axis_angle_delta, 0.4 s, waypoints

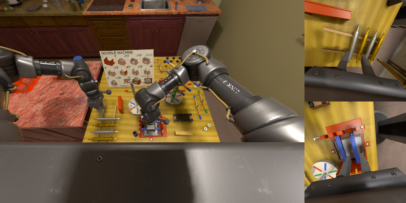R 303 9 119, 0 0 -100, -100 -3 0, 26. L 407 338 130, -30 -2 -95, -95 -7 30, 36. Base. Head 0 60. Camera 117 0 752, 50 0 -87, 0 -100 0

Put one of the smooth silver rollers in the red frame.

right position: 0.0 0.0 0.0
left position: -2.1 0.3 -9.9; rotation: -0.10 0.68 -0.73 3.9
head: 0.1 0.0
